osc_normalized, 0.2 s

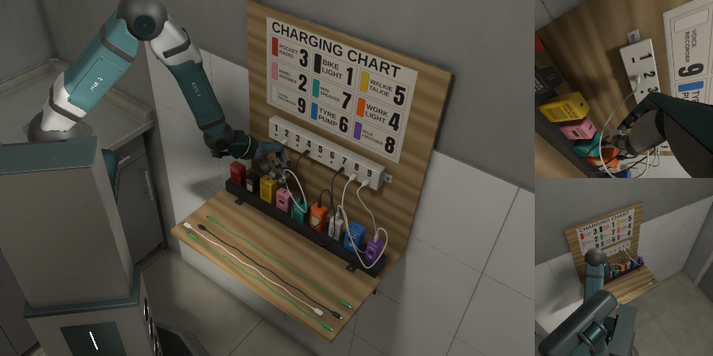R 125 -527 1020, -33 -42 -85, 62 -77 14, 1, tips 16 35 124, 16 57 125, 7 44 63. Base. Camera -932 -349 1989, 73 -9 -67, -13 -99 0

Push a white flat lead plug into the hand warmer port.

[0.033, -0.012, -0.106, 0.013, 0.014, 0.014, 1.00, 0.000, 0.000, 0.000, 0.000, 0.000, 0.000, 0.000, 0.000, 0.000, 0.000, 0.000, 0.000]
